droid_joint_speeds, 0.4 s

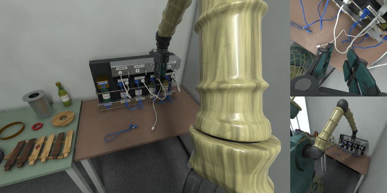R joints 156 19 -33 99 -1 -48 -32, 622 -646 365, 4 -1 -100, -8 -100 1, 34. Torso joints 639. Base. Head -42 37. Camera 114 -58 762, 59 -54 -60, -67 -74 0

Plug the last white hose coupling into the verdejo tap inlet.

[0.29, 0.21, 0.13, 0.44, -0.51, 0.25, -0.88, 0.69, 0.000, 0.000, 0.000, 0.000, 0.00, 0.00]
